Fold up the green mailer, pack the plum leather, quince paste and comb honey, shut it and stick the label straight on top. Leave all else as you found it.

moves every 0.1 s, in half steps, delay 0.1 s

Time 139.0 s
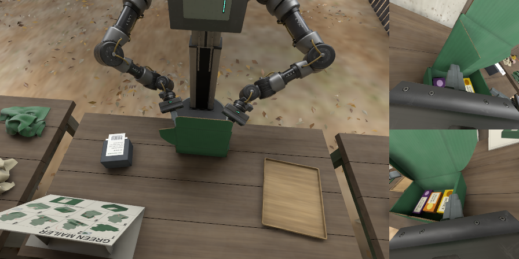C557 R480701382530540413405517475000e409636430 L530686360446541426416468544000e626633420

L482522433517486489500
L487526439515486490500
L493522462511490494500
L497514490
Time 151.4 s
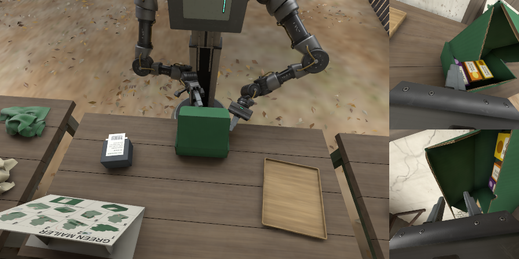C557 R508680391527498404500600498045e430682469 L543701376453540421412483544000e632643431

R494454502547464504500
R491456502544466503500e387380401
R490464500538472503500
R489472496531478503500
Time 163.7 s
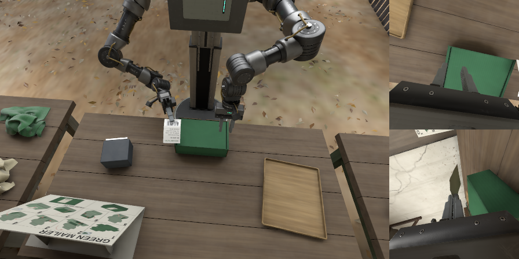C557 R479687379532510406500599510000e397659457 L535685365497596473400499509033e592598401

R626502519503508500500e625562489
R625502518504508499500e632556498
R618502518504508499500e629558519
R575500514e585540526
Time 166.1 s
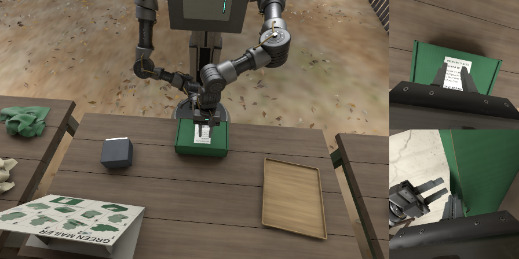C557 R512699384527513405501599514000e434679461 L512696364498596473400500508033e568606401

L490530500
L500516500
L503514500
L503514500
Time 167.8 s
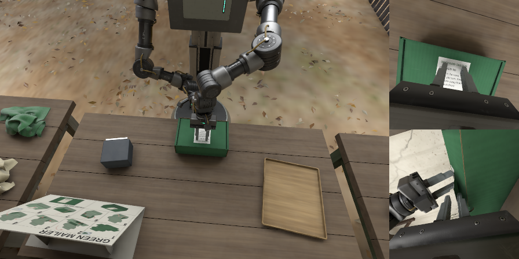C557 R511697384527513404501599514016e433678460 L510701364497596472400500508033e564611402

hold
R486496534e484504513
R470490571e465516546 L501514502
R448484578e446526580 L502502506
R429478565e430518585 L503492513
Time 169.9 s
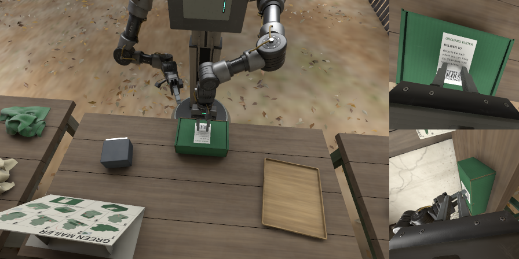C557 R482687408527513404501599514016e404677486 L511702377497596472400500508033e568611402

L503490529
L502496537
L502508532
L502514512
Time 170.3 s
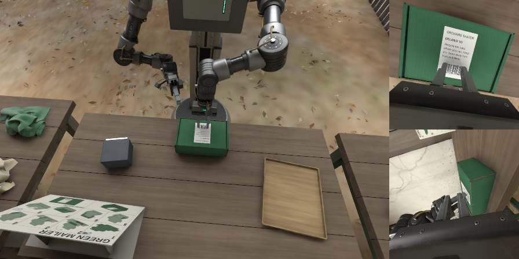C557 R482687408527513405501599514016e403677486 L511701382497596473400499508033e569611401

L500520500
L500520497
hold
L502522499
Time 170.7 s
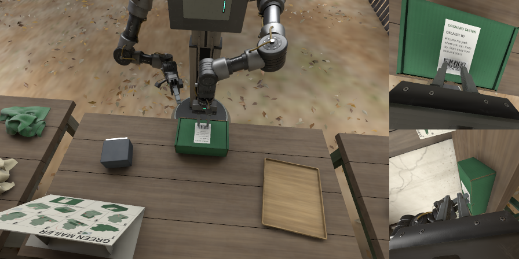C557 R482687408527513404501599514016e403677486 L512702384497596472400500508033e569612402

hold
hold
R490496500500500500540 L508478504e506470495
R481492502500500500540 L521436514e512416490
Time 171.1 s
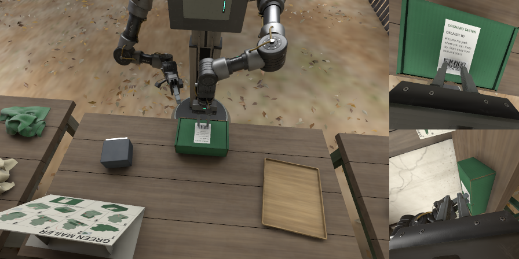C557 R482687409527513404501599514016e403677486 L512702384498596472400500508033e569612402

R477488506500500500540 L549420529e538396487
R478486510500500500540 L577438551500500500537e560420495
R479486512500500500534 L593454561e567432500
R479488509 L599464562e568444504
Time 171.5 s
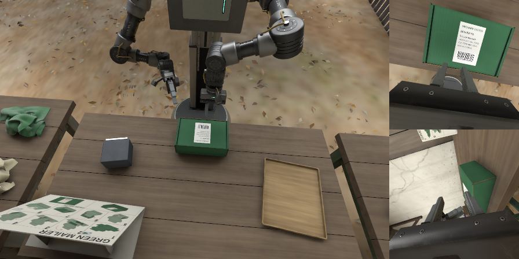C557 R477685410527513405501599514058e399675487 L523689391497596472400499508033e576596400

R477488506 L599468562e573456508
R477490506 L591472558e570470510
R485492504 L559482538
R494496502 L525492515
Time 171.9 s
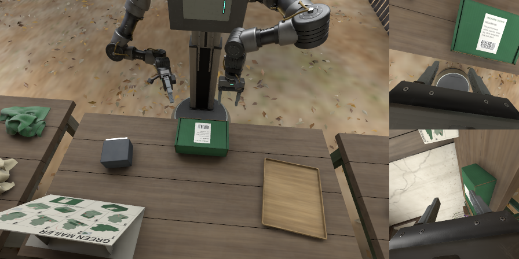C557 R472682411527513405501599514070e394672488 L542683403497596472400499508070e590586401

hold
hold
hold
hold
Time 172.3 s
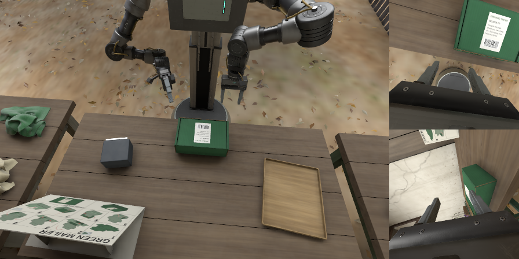C557 R472682411527513405501599514070e394672489 L543682404497596473400499508070e593585401

hold
R501500504
hold
R500500503
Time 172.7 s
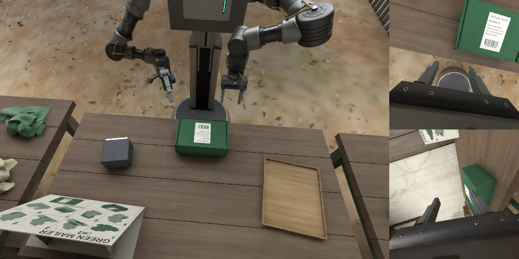C557 R472682412527513405501599514070e394672489 L543682404497596473400499508070e593585401

hold
hold
hold
hold
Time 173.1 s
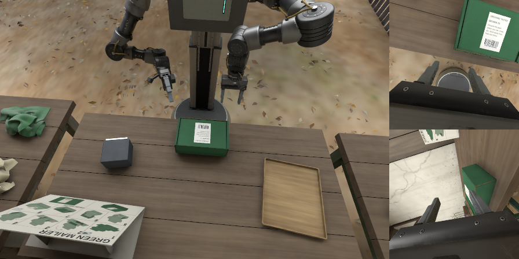C557 R472682412527513405501599514070e394672489 L543682404497596473400499508070e593585401

hold
hold
hold
hold
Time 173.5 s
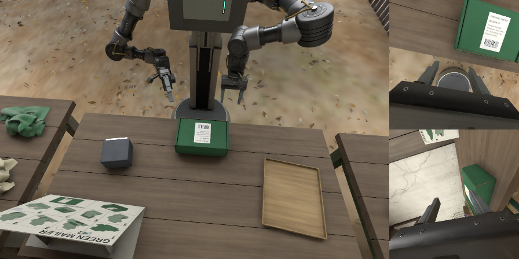C557 R472682412527513405501599514070e394672489 L543682404497596473400499508070e593585401

done
